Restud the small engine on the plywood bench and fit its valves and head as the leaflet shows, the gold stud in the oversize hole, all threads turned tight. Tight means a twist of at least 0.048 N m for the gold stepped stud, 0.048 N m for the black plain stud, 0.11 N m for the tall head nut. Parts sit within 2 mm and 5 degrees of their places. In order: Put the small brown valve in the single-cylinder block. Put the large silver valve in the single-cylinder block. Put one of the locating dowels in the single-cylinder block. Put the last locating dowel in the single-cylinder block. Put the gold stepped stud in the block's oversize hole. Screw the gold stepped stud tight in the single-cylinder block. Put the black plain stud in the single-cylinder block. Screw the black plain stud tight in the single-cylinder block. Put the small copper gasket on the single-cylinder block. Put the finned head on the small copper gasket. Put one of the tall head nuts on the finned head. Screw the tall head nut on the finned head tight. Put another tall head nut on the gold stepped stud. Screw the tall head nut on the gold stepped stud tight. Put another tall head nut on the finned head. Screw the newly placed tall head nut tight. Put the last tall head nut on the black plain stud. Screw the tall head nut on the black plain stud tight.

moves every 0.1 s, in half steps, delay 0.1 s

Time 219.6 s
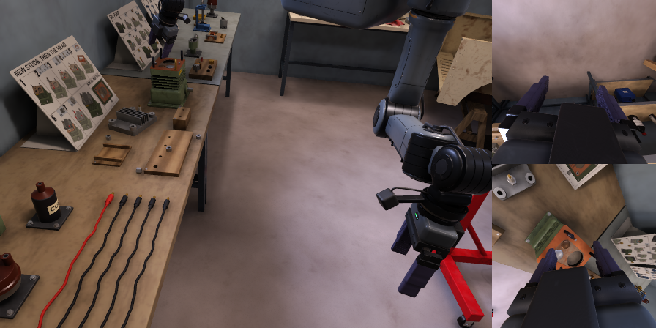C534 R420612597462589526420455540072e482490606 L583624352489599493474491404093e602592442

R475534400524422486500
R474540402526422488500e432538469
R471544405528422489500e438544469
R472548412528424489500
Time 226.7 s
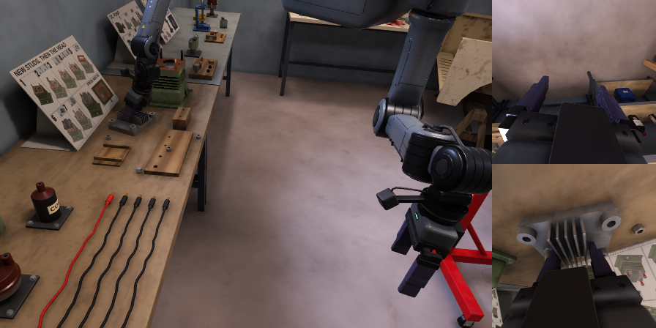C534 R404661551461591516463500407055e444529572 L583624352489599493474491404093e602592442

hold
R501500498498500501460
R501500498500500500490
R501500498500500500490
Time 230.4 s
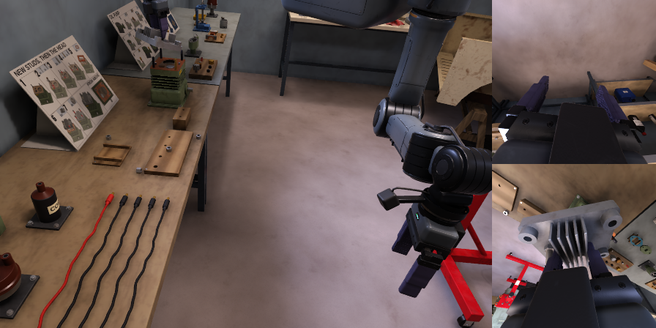C534 R428594598512599509438501578048e481487605 L583624352489599493474491404093e602592442

R504488538503544488500e473492485
R503494536504542486500e462488478
R503500536506540485500e455498476
R503508534507538483500e451510475
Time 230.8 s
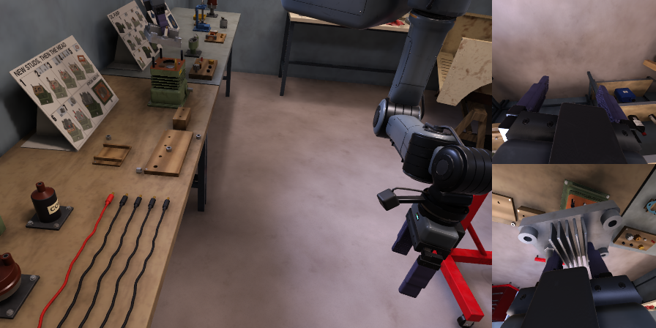C534 R430594607525597505469504595048e473487600 L583624352489599493474491404093e602592442

R503520534507538483500e447526474
R502528532507534483500e446538471
R501532527506526487500e449544472
R499532520505518491500e459542475
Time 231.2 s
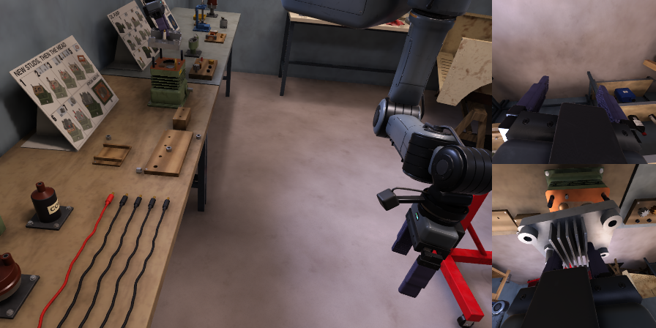C534 R431600613539592500497502600048e461495594 L583624352489599493474491404093e602592442

R498524514503512495500
R498514506503506497500
R497502503
hold
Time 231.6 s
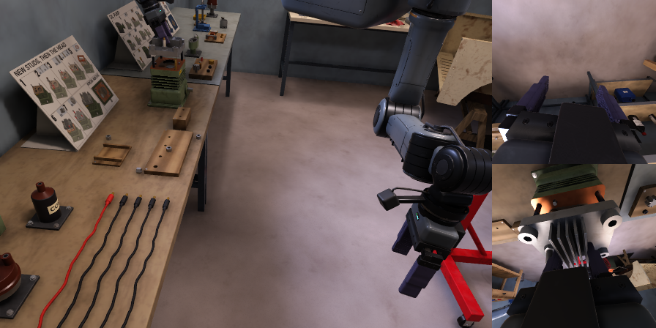C534 R431607615543590498505500600048e457500592 L583624352489599493474491404093e602592442

hold
hold
hold
R497490503
hold
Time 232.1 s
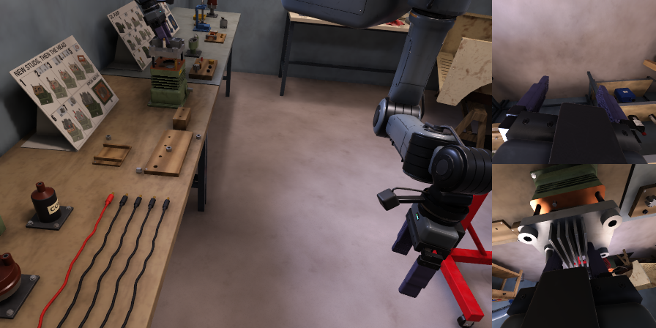C534 R431607616542591498505500600048e457500592 L583624352489599493474491404093e602592442

hold
hold
hold
R497496503
R497502503
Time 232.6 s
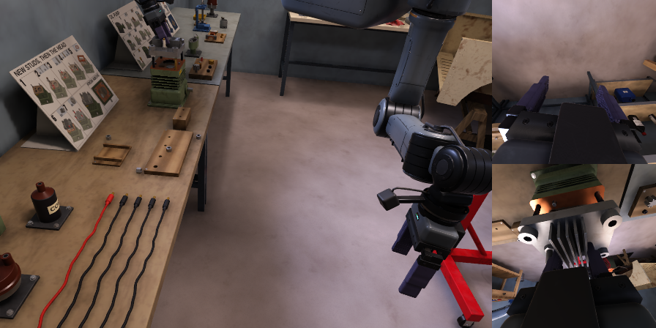C534 R430607616542591498505500600048e457500592 L583624352489599493474491404093e602592442

R499504502
R499504502
R498502501
R498502501
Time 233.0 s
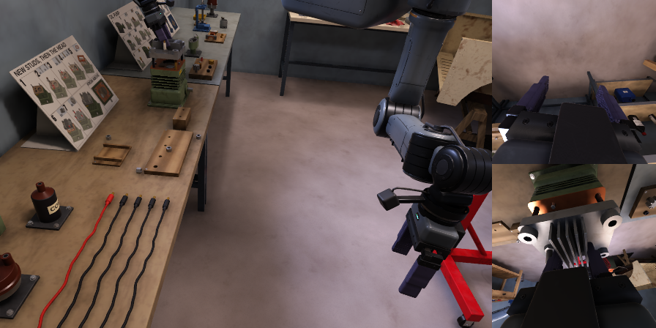C534 R431610616542591498505500600048e456501591 L583624352489599493474491404093e602592442

R497502503
R497502503
R497504503
R498504501
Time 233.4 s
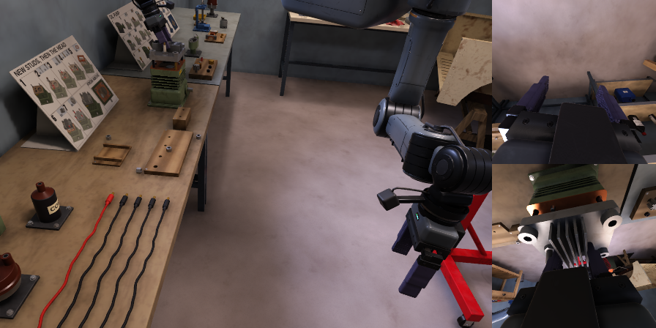C534 R431612616543590498505500600048e456503591 L583624352489599493474491404093e602592442

R498504501
R498502501
R498502501
R498502501
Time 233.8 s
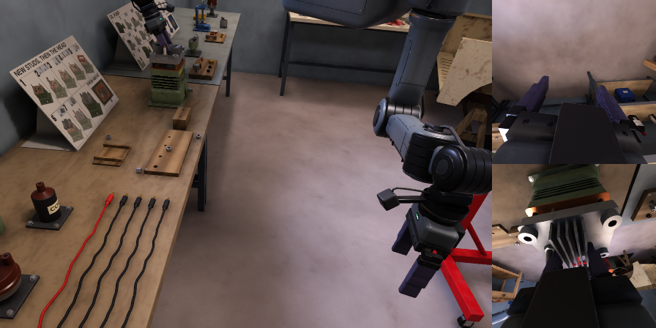C534 R431615616542591498505500600048e455505590 L583624352489599493474491404093e602592442

R498504501
R498504501
R498502501
R497502503
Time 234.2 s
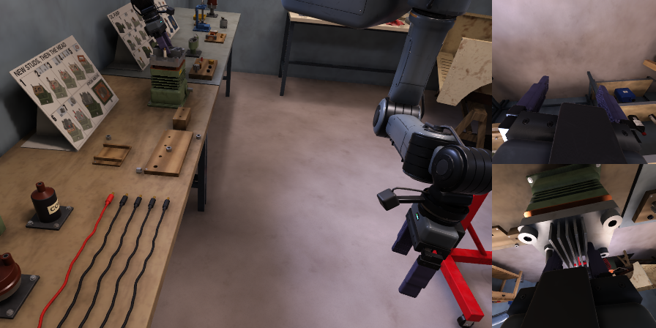C534 R431617616542591498505500600048e454506589 L583624352489599493474491404093e602592442

R497502503
R498504501
R498504501
R498502501
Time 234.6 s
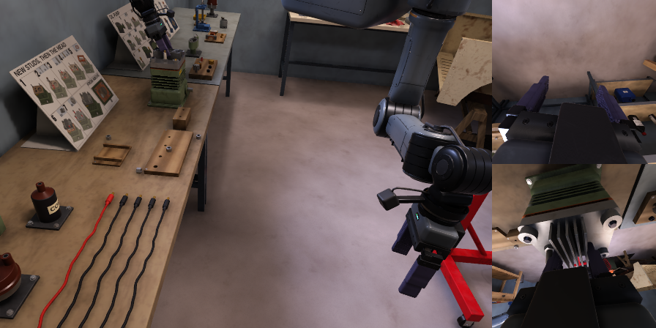C534 R431620616543590498505500600048e453508589 L583624352489599493474491404093e602592442

R498500501
hold
hold
R498492501500500500500
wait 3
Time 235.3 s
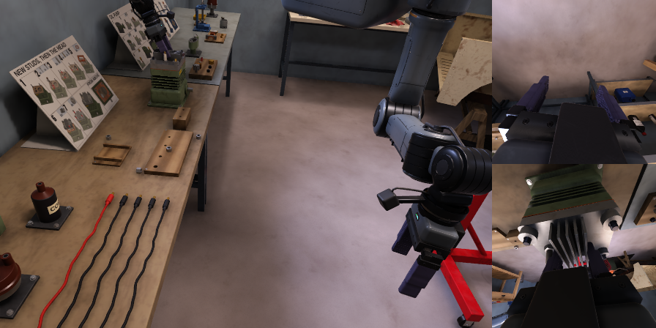C534 R431620616542591498505500600048e453508588 L583624352489599493474491404093e602592442

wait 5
R498498501500500500510
R498498501500500500507
hold
hold
hold
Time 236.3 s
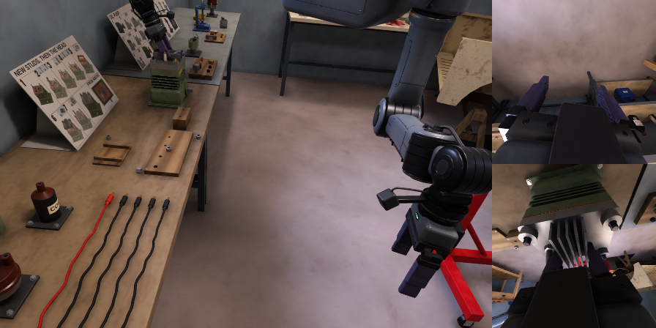C534 R431620616543590498505500600049e453508588 L583624352489599493474491404093e602592442

hold
hold
hold
hold
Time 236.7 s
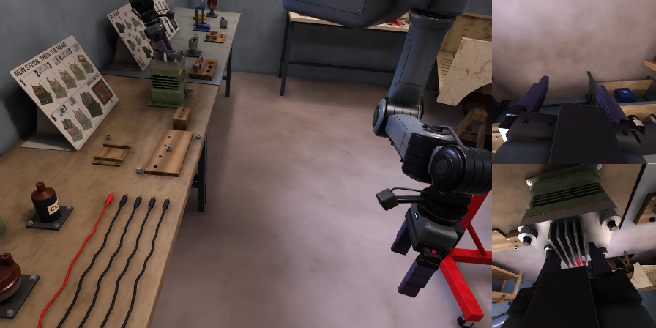C534 R430620616542591498505500600055e453508588 L583624352489599494474491404093e602592442

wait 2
R501502498
hold
R502500499502502501500
hold
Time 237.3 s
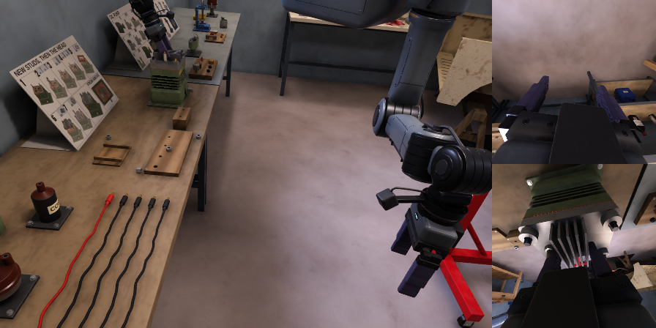C534 R430620616542591498505499600055e453508589 L582624352489599494474491404093e602592442

R500500500500500500500
hold
R500496500
R502486501
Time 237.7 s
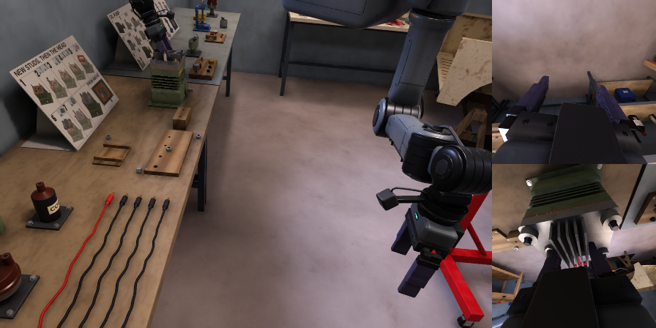C534 R431620616542591498505500600055e454508589 L583624352489599493474491404093e602592442

R502472501499498502500
R503458497499496504500
R506452491500488508500
R513454481500478515500
